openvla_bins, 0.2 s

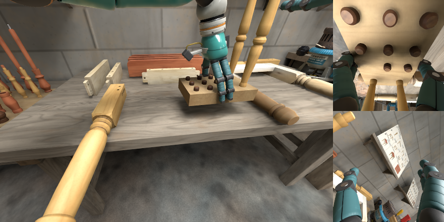R 332 -302 252, -1 -82 58, 42 -53 -74, 126, tips 0 -75 146, 12 74 147, -12 74 147. L 151 -80 391, 25 77 58, -15 -56 81, 120, tips 0 67 146, 12 -71 147, -12 -70 147. Base. Head -3 35. Camera 924, 0 -82 -58

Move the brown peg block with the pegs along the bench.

128 128 128 128 128 128 255 128 128 128 128 128 128 128 128 128 128 128 128 128 128 128 212 128 128 128 128 128 128 128 128 128 128 128 128 128 128
